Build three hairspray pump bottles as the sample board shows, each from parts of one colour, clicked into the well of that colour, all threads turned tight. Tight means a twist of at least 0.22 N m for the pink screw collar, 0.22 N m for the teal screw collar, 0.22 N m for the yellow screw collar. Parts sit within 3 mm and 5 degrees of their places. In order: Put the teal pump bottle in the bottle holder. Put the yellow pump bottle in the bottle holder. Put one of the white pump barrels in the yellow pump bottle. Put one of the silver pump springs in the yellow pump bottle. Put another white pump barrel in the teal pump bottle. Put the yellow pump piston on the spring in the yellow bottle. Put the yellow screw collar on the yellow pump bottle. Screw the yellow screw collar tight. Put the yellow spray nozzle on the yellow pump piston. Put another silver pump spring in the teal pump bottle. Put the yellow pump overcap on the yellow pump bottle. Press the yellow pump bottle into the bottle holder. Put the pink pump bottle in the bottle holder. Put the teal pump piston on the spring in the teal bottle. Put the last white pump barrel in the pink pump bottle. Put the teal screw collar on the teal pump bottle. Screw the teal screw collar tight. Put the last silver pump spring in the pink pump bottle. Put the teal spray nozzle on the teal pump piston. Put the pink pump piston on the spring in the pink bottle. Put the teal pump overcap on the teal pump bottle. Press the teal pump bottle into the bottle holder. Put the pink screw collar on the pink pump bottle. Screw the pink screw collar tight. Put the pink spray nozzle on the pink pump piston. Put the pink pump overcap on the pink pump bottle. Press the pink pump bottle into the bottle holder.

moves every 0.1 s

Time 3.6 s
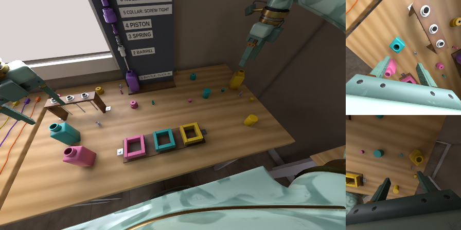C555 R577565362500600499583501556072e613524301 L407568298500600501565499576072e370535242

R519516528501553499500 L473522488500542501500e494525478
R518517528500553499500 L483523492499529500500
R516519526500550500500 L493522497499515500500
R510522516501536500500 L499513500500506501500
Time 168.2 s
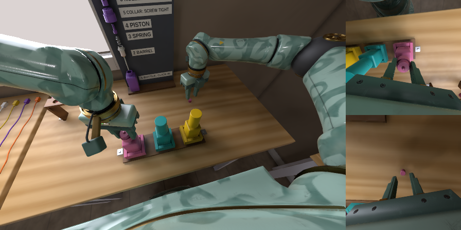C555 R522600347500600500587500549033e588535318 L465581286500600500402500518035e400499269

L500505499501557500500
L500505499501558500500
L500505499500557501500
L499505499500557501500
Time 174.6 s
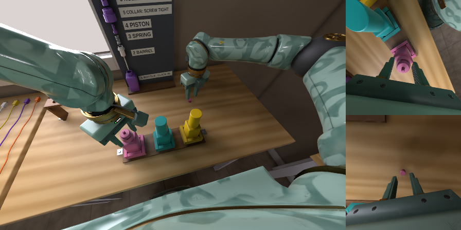C555 R522600347500600500587500549033e588535318 L465581286500600500449500414048e413481263

hold
hold
hold
hold
L500500500500500500460
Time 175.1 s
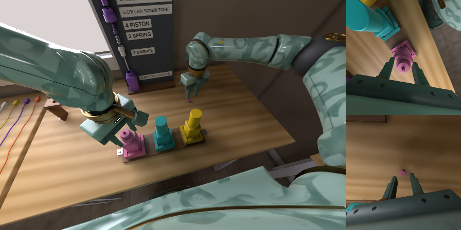C555 R522600347500600500587500549033e588535318 L465581286500600500448500414045e413481263

L500500500500500500460
L500500499500500500465
hold
L500500500500513500500
L500502500501536500500
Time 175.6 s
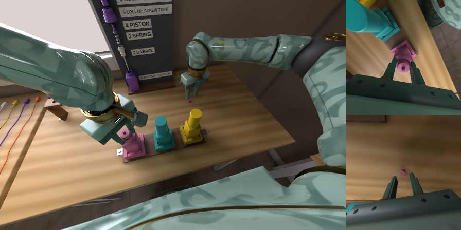C555 R522600347500600500587500549033e588535318 L464581286500600500442500419035e412482264

L500503500501551500500
L500504500501556500500
L500505500501556500500
L500505500501556500500
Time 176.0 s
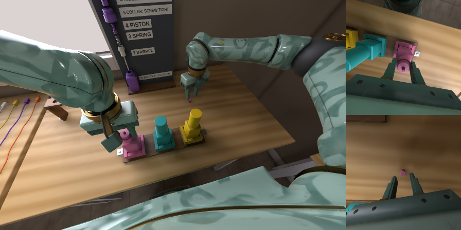C555 R522600347500600500587500549033e588535318 L465582286500600500401500485035e404491267

L500505500501557500500
L499505500501557500500
L499505500501557500500
L499505500501557501500e491528508
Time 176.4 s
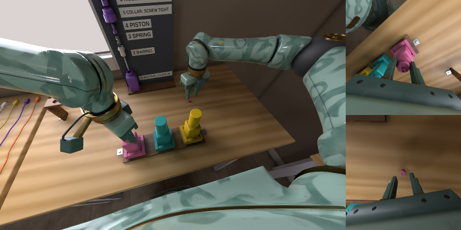C555 R522600347500600500587500549033e588535318 L465582286500600500424500565035e399501270

L499505500501557501500
L499505500501557501500
L499505500501557501500
L499505500501557501500
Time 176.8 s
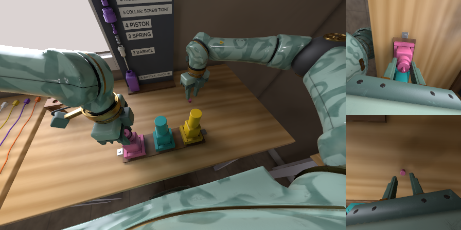C555 R522600347500600500587500549033e588535318 L465582286500600499500501600035e395511272

L499505500501557501500
L499505501501557500500
L499505501501557500500
L499505501502557500500
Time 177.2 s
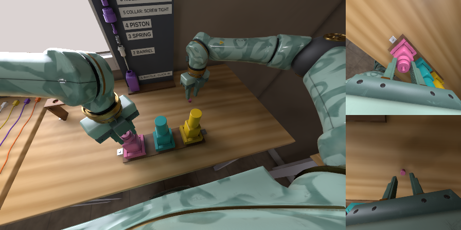C555 R522600347500600500587500549033e588535318 L465582286500600499576501565035e394520274

L499505501502557500500e497528502
L499505501501557500500e498529502
L499505501501557500500e497528501
L499505501501557500500e499527501
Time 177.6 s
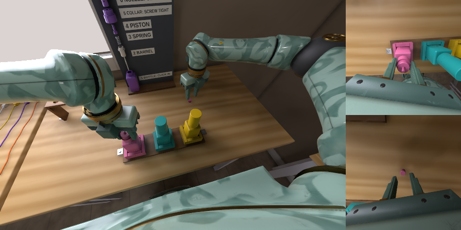C555 R522600347500600500587500549033e588535318 L465582286500600499599500485035e393530275

L499505500501557500500
L499505500501557500500
L499505500501557500500
L499505500501558500500
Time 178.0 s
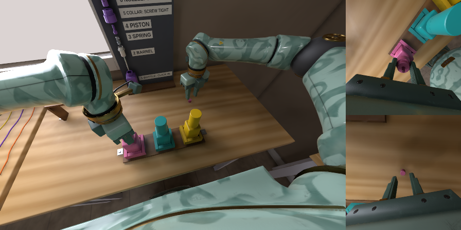C555 R522600347500600500587500549033e588535318 L465582286500600500553500415035e394539275

L499505500501557500500e504529500
L499505500500556500500e506529500
L499505500500557500500e506527499
L499505500501558500500e507526498
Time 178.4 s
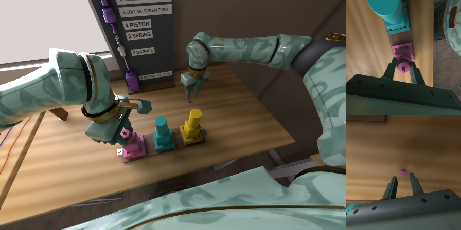C555 R522600347500600500587500549033e588535318 L465582286500600500471500404035e396549275

L498504500501544500500e505520498
L498503500501521500500
L499502499501506500512
hold
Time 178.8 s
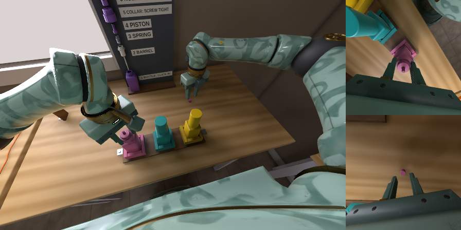C555 R522600347500600500587500549033e588535318 L465582286501600500435500424047e398553275

L500501500500500501500
hold
L500499499500487500500
L500499499500464500500
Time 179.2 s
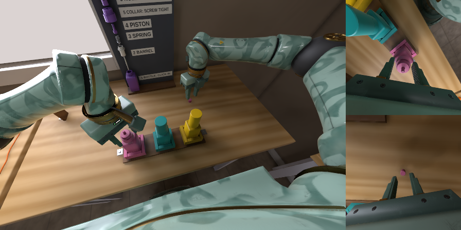C555 R522600347500600500587500549033e588535318 L465583286500600500441500419047e397552275

L500499500500449500500
L500499500500445500500e494481499
L501499500500444499500
L501499500500443499500
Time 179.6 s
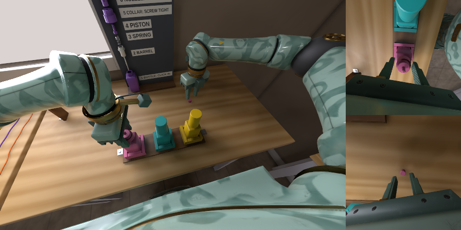C555 R522600347500600500587500549033e588535318 L465583286500600500518500402047e395544275

L500499500500444500500
L500499499500444500500
L500499499500444499500e496480498
L500498500500444499500
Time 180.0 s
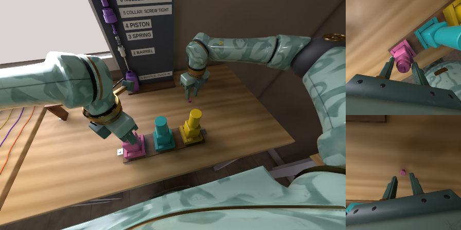C555 R522600347500600500587500549033e588535318 L465583286500600500586500450047e393534274

L500498500499444500500
L501499500499444500500
L501500499500444500500
L500499499500445500500e501482498
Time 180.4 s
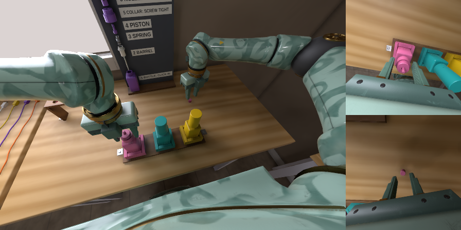C555 R522600347500600500587500549033e588535318 L465582286500600500595500533047e394523274

L500499499500444499500
L500500500500443499500
L500499500499444500500
L500499499499444500500
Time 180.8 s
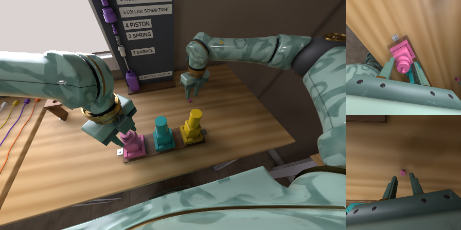C555 R522600347500600500587500549033e588535318 L465582286500600500538500593047e395515272

L500500499500444499500
L500500499500444499500
L500499500499443500500
L501499500499444500500
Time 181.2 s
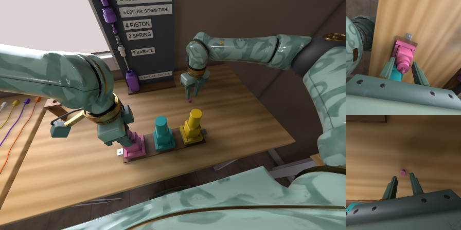C555 R522600347500600500587500549033e588535318 L465582286500600500455500589047e398505271

L501499499500444499500
L500499499500444499500
L500499499499444500500
L500500500499444500500
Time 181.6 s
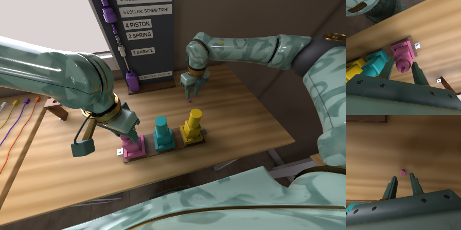C555 R522600347500600500587500549033e588535318 L465582286500600500403500524047e402495268

L500500500500444499500
L500499499500444499500
L500499499499444500500
L501499499499444500500
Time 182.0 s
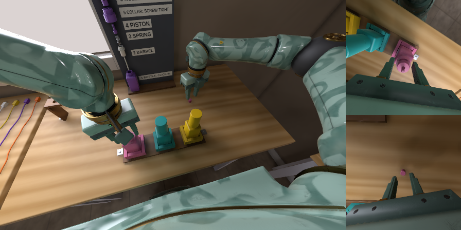C555 R522600347500600500587500549033e588535318 L464582286500600500418500442047e410485265

L501500500500457500500
L500500499500479500500
hold
hold
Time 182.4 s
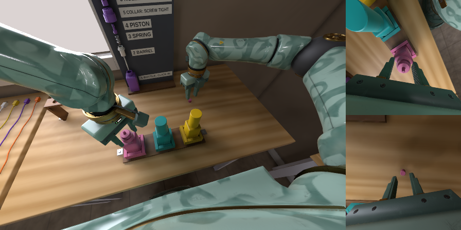C555 R522600347500600500587500549033e588535318 L465582286500600500448500415047e414481263

L500499500
hold
L499499499
hold
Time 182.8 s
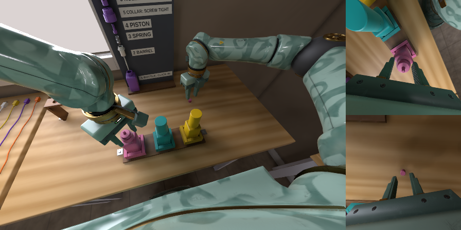C555 R522600347500600500587500549033e588535318 L464582286500600500447500415047e414481263

hold
L500500499
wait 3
L500499500501500500460
L500499500501500500460
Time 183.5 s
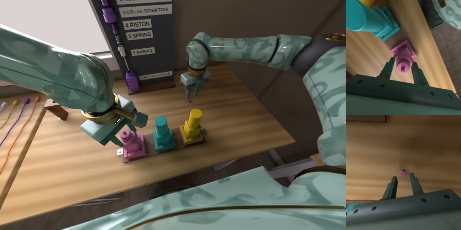C555 R522600347500600500587500549033e588535318 L464582286500600500447500415035e414481263

L500500499500500500465
hold
L500500499500504500500
L500501499500524500500
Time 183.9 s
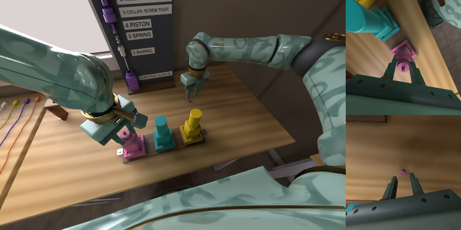C555 R522600347500600500587500549033e588535318 L464582286500600500441500419035e414481263

L500503499500545500500
L499504499500554500500
L499505499500556500500
L499505499500557501500
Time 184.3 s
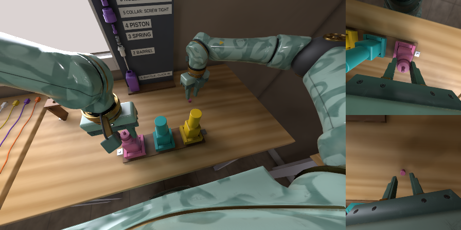C555 R522600347500600500587500549033e588535318 L464582286500600500401500486035e405490267

L499505499501557501500
L499505499501558500500
L499505499500558501500
L499505500500557501500
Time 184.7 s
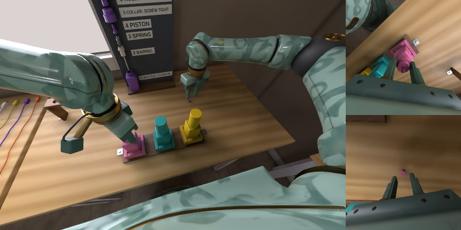C555 R522600347500600500587500549033e588535318 L465582286500600500425500566035e400500269

L498505500501557501500
L498505499501557501500
L499505499501557501500
L499505499501557501500
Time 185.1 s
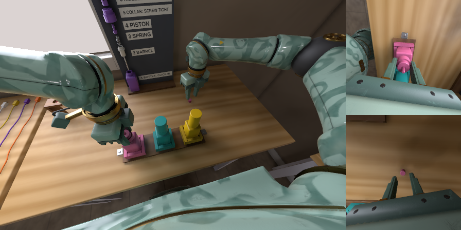C555 R522600347500600500587500549033e588535318 L464582286500600500501500600035e396509271

L499505499501556500500
L499505500501557500500
L499505500501557500500
L499505499501558500500e495528503
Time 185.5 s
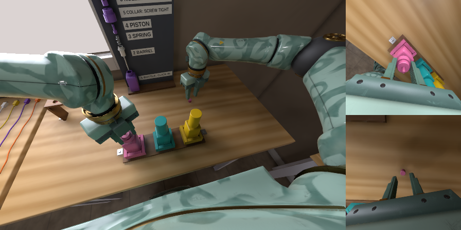C555 R522600347500600500587500549033e588535318 L464583286500600500576500565035e394518273

L499505499501557500500e497529503
L499505499501557500500
L499505499501557500500
L499505499501557500500
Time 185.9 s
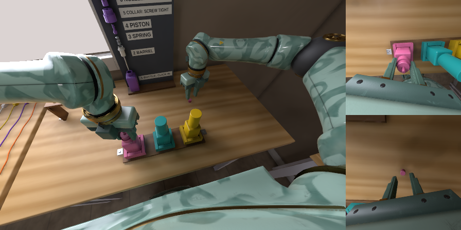C555 R522600347500600500587500549033e588535318 L464583286500600500599500485035e393528274

L499505499500558500500
L499505499500557500500
L499505499501557501500e502528501
L499505499501557501500
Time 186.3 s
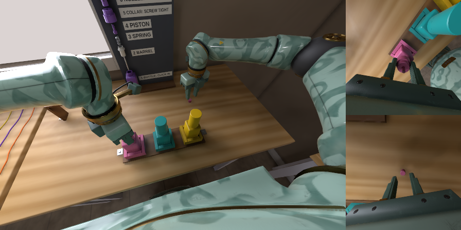C555 R522600347500600500587500549033e588535318 L464583286500600500553500415035e393537274

L499504499500558500500
L499504499500557500500
L499503499500556500500
L499503499501557500500e506526499
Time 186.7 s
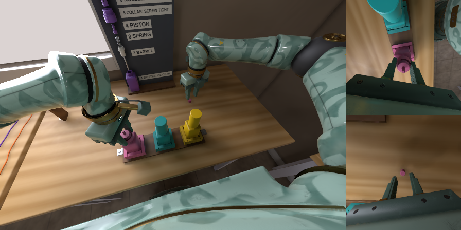C555 R522600347500600500587500549033e588535318 L464583286500600500471500404035e395546275

L499503498501554500500
L499503499500534501500
hold
hold
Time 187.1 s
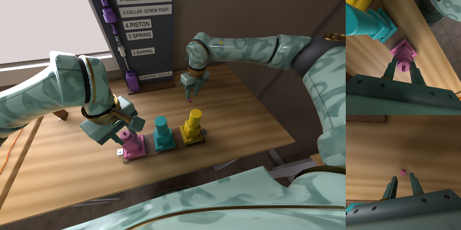C555 R522600347500600500587500549033e588535318 L464583286500600500437501422035e396551274

hold
R499506501 L500503498500502500518
R498512502
R498514501
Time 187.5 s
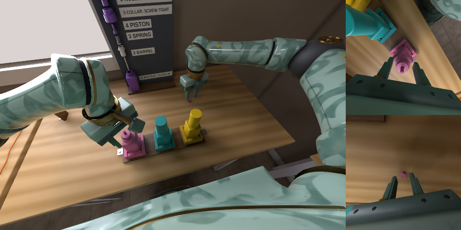C555 R522604348500600500587500549033e588537318 L464584286500600501436501423053e397552274

R499512500
R500509499
R500507499 L500499499500497500500
R500505500 L500497499499481500500
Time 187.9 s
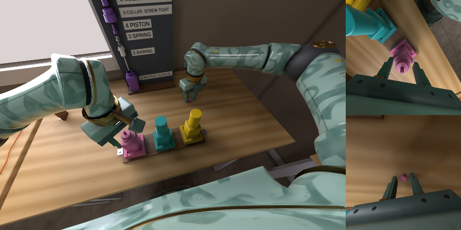C555 R522608348500600500587500549033e587539318 L464584286500600500440500420053e396552274

R500503500500500500467 L500493500499463500500
R500502500 L500489500500452500500e495474502
L500486499500450500500e496472501
L500479500500467500500
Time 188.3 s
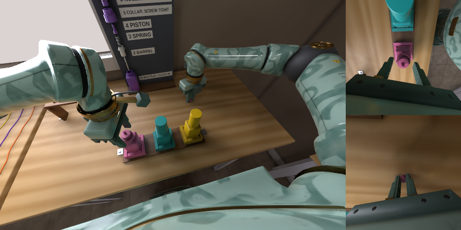C555 R522608348500600500587500549015e587540318 L464579286500600500504500400053e395541275

R501501499 L499474501500487499500
L492478504500492499500
R500499499 L482485510500489499500
R499489498 L468495518500483498500
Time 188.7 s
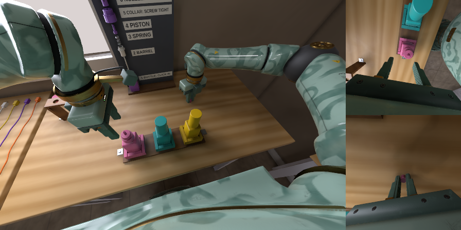C555 R522608348500600500587500549015e587539318 L459570289501600500521500402053e391532272

R495476494 L457503524501478498500
R486468483 L450505528501474498500
R477466472 L447505529501473498500
R471465466 L447504529502474498500
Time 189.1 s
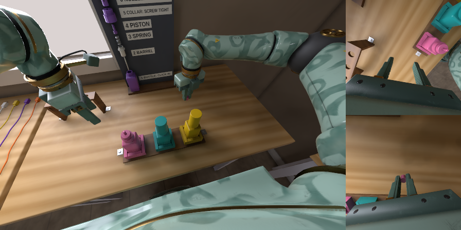C555 R514594339500600500587500549015e585533319 L437572301505600502557499418053e379536260

R468465464 L447503530502474498500
R467464463 L447502530502473499500
R467464462 L446502531503473499500
R467466461 L446502531503473499500
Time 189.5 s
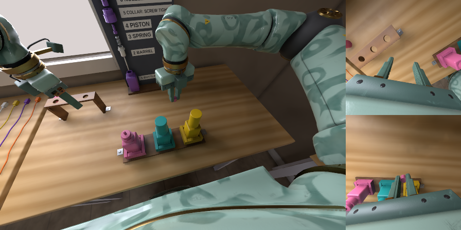C555 R500579323500600500587500548015e575526321 L414573315506600508584499446053e374538252

R466468460 L446502530503473500500
R465473459 L446504530503473500500
R463478458 L447507530504473500500
R461485456500500500500 L448512530504473501500
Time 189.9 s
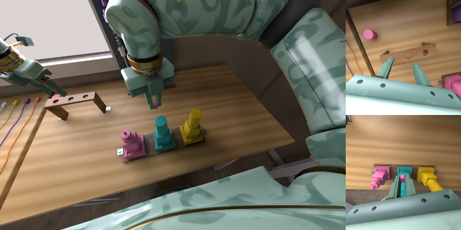C555 R484568305500600500587500548015e557519322 L391576328503599513599499485053e374539251

R461491455 L448515529503473501500
R463496458e452503492 L448518529503473501500
R467500463 L450520528504474502500
R478504474 L458521524503477502500
